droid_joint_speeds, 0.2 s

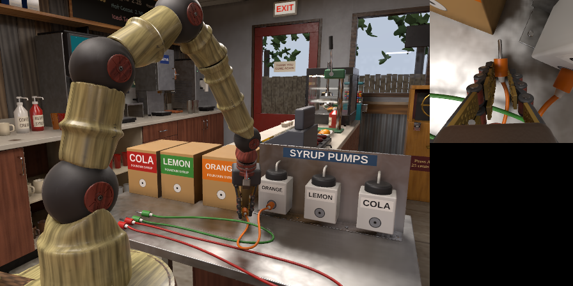R joints 22 15 32 96 27 24 -61, 607 -176 837, 29 8 -95, 27 -96 0, 20. Torso joints 147. Base. Camera -417 -403 1264, 94 31 -18, 31 -95 -1

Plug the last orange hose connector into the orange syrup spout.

[0.03, -0.27, 0.05, 0.32, -0.10, -0.04, 0.08, 1.00, 0.000, 0.000, 0.000, 0.00]
